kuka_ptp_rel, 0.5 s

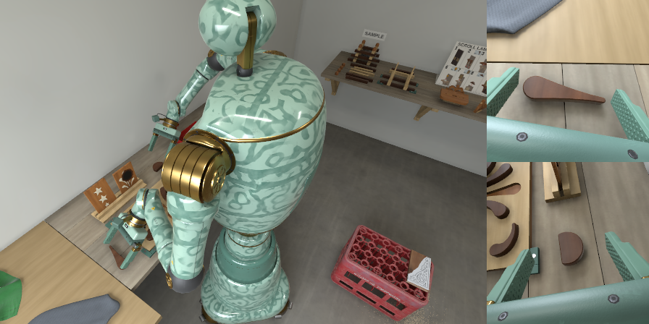R joints 82 34 -129 76 -12 32 -121, 483 -124 872, 8 74 -67, 99 -11 0, 85. L joints 2 19 -33 104 11 -127 -38, 356 310 836, 28 69 -66, 92 -38 -1, 110. Torso joints 413. Base. Camera -159 528 1667, 25 -66 -71, -93 -38 3

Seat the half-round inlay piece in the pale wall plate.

L: PTP_REL {A1 0.61, A2 0.45, A3 -0.96, A4 -2.63, A5 -0.60, A6 2.45, A7 0.59}
